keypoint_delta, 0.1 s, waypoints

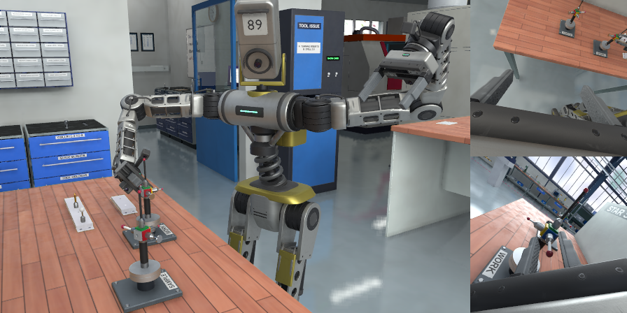R -268 349 1101, 48 0 -88, -56 -77 -31, 32. L 330 87 905, -62 74 -27, -46 -6 89, 110. Base. Camera 486, 0 23 97, 100 1 0

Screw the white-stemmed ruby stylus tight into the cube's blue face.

R491500516476511487522488513 L500500500 B500500500
